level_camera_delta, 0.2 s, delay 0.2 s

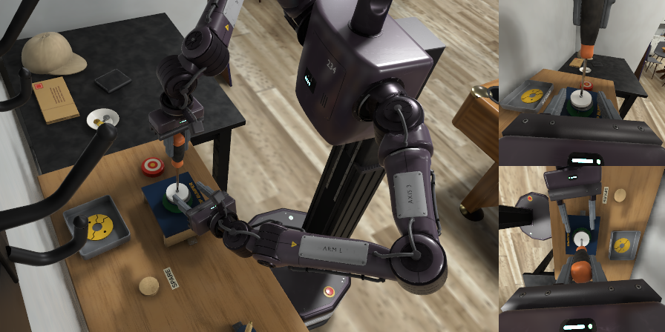R -80 769 692, -1 100 0, -79 0 -61, 29. L -47 886 649, -61 27 74, 77 0 64, 60. Base. Camera 1047, 9 76 64, 99 -12 0

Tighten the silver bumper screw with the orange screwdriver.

R499500500500391500471 L500500500 B500500500
